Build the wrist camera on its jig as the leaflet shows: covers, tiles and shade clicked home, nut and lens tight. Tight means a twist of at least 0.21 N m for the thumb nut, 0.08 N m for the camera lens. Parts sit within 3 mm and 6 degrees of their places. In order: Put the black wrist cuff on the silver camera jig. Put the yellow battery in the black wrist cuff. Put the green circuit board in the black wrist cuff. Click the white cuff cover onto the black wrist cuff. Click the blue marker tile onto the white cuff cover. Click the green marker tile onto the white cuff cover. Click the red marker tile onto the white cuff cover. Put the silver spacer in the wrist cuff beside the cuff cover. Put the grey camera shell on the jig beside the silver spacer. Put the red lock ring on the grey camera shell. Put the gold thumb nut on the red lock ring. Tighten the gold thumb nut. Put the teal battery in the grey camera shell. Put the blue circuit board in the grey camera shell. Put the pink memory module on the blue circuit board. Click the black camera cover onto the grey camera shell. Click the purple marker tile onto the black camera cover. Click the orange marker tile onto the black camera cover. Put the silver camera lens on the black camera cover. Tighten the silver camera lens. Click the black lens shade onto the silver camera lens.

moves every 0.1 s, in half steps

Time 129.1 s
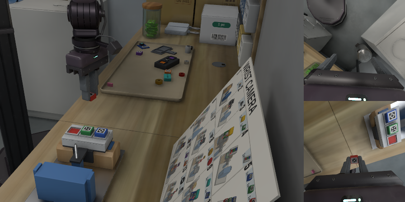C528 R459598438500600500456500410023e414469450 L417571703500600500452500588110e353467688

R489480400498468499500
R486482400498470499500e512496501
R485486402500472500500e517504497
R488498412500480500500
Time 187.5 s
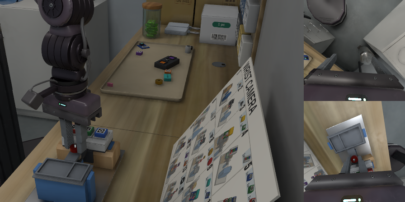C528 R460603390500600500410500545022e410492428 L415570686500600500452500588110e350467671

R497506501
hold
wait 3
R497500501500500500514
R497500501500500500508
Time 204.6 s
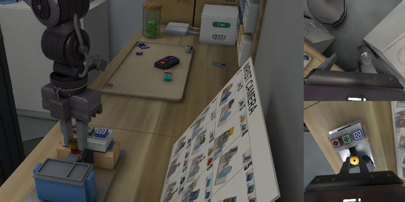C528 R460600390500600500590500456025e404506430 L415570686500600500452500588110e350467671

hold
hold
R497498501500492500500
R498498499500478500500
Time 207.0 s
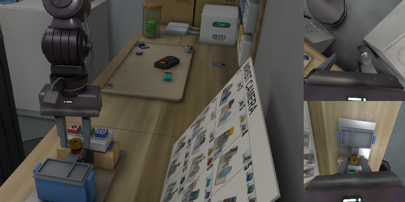C528 R460600390500600501400500491036e425475431 L415571686500600500452500588110e350467671

R498498499498398499500e521484508
R498498499501398498500
R497498501501396498500
R497498501498396499500
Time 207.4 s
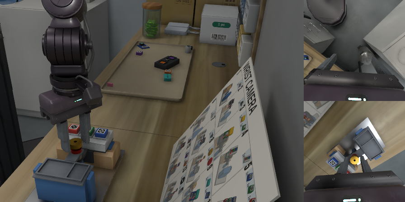C528 R460600390500600501436500423036e431472433 L415570686500600500452500588110e350467671

R499498502498398499500
R497500501500398500500
R497500501501420498500
R497498501501462498500
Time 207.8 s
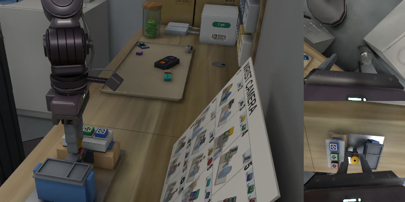C528 R460600390500600500503500400036e438470435 L415571686500600500452500588110e350467671

hold
hold
R498498499500502500464
hold
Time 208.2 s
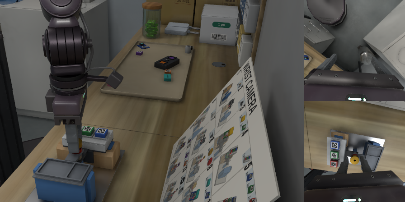C528 R460600390500600501506501400036e438470435 L415570686500600500452500588110e350467671

hold
hold
hold
hold
R497500501500524500500
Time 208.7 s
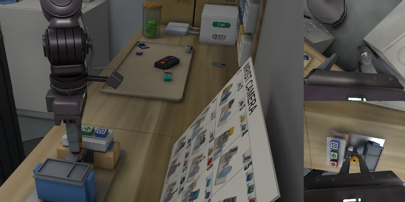C528 R460600390500600501504501400027e438470435 L415570686500600500452500588110e350467671

R497500501500566500500e472506491
R497500501500596500500
R497500501500606500500
R497500501500606500500
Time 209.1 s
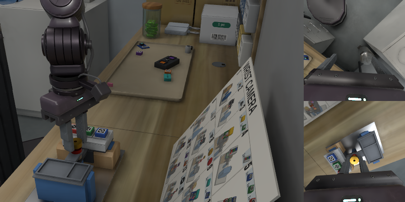C528 R460600390500600500438501422027e432472433 L414570686500600500452500588110e350467671

R499500502500604500500
R499500502502606501500
R499500502502606501500
R499500502500606500500e468522490
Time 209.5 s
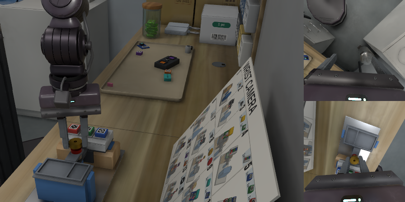C528 R460600390500600500400500491027e426475431 L415570686500600500452500588110e350467671

R499500502500606500500
R499500502502606501500
R499500502502604501500
R499500502500606500500
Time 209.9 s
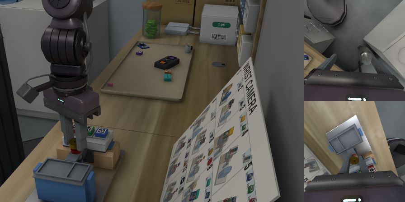C528 R460600390500600500424500565027e419479429 L415570686500600500452500588110e350467671

R499500502500606500500e472532495
R499500502502606501500
R499500502502606501500
R499500502501604498500
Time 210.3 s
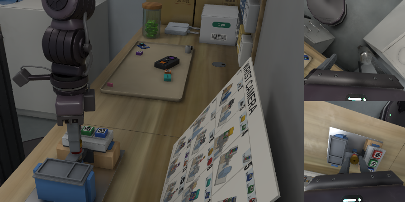C528 R460600390500600500494500600027e414486429 L415570686500600500452500588110e350467671

R499500502501606498500
R500500500500606500500e480538498
R500500500500606500500
R500500500501606498500
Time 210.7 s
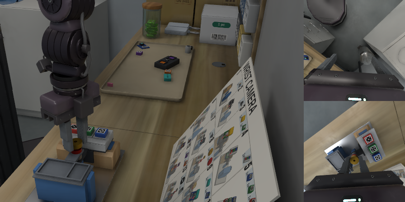C528 R460600390500600500568500573027e409494429 L415571686500600500452500588110e350467671

R498500499501606498500
R498500499501606498500
R498498499501606498500
R498498499500606500500
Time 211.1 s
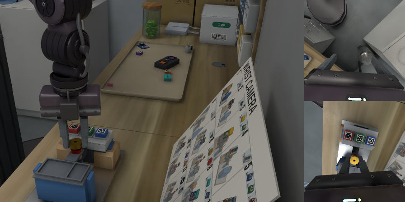C528 R460600390500600500600500501027e406501429 L415570686500600500452500588110e350467671

R498498499500606500500
R497498501500582500500
R497498501500540500500e495518504
hold
